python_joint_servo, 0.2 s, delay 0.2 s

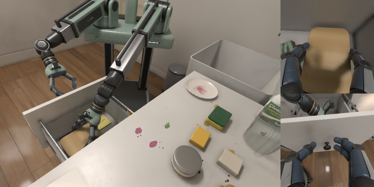R joints 33 73 48 58 -68 -6, 575 -279 787, 61 55 -58, 67 -74 0, 46, tips 0 -38 146, 12 25 147, -12 25 147. L joints -24 71 245 19 -33 57, 748 -187 666, 51 -41 -76, -68 -73 -6, 110, tips 0 68 147, 12 -54 149, -12 -63 147. Torso joints 559. Camera 1156 -3 1316, -75 9 -66, 3 99 11
right.servo_j([0.571, 1.268, 0.048, 1.016, -1.183, -0.107])
right.gripper.move(0.046)
right.move_thumb(0.000, -0.038, 0.146)
right.move_index(0.012, 0.025, 0.147)
right.move_middle(-0.012, 0.025, 0.147)
left.servo_j([-0.418, 1.239, 0.245, 0.329, -0.569, 1.000])
left.gripper.move(0.110)
left.move_thumb(0.000, 0.068, 0.147)
left.move_index(0.012, -0.054, 0.149)
left.move_middle(-0.012, -0.063, 0.147)
torso.move(0.559)

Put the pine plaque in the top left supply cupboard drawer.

right.servo_j([0.566, 1.221, 0.062, 1.029, -1.195, -0.174])
right.gripper.move(0.020)
right.move_thumb(0.000, -0.022, 0.146)
right.move_index(0.012, 0.016, 0.147)
right.move_middle(-0.012, 0.016, 0.147)
left.servo_j([-0.418, 1.187, 0.258, 0.357, -0.519, 0.967])
left.gripper.move(0.095)
left.move_thumb(0.000, 0.040, 0.151)
left.move_index(0.012, -0.037, 0.149)
left.move_middle(-0.012, -0.032, 0.148)
